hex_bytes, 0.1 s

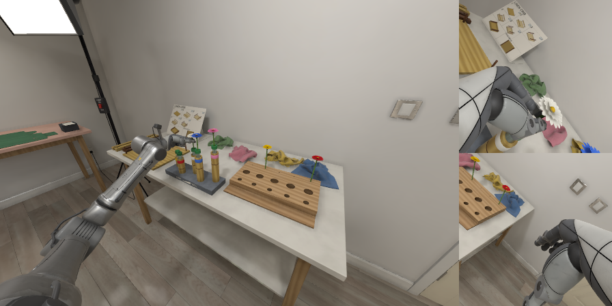R 484 150 108, 0 100 0, 36 0 93, 104, tips 9 -10 133, 25 112 135, 7 113 135, -11 113 131. L -194 300 734, 91 23 34, 38 -13 -92, 0, tips 16 -37 135, 19 -55 135, 7 -48 71, -11 -46 62. Base. Head 21 27. Camera 522, 0 45 89, 100 0 0

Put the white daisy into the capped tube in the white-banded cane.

800800800800800800000800800800800800800800800800800800800800800800800800800F818008287FE8017B47F380080080E800800800800800800800800
